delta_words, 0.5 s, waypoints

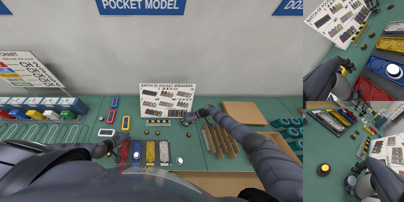R 283 776 328, 0 100 -1, -100 0 1, 25, tips 15 25 124, 24 64 126, 6 66 125, -10 40 65, -21 39 59. L -184 729 172, 1 100 0, -51 0 -86, 53, tips 15 -13 124, 24 -80 126, 6 -80 125, -10 -41 64, -22 -40 57. Base. Camera 802, 0 81 58, 100 0 0

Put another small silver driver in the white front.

R left 14 up 49 near 17 close 16t501515496i499491498m500493498r500500494l501500496 L left 93 down 1 away 79 ccw 13 open 1t500500500i500500500m500500500r500501501l501501502 B500500500
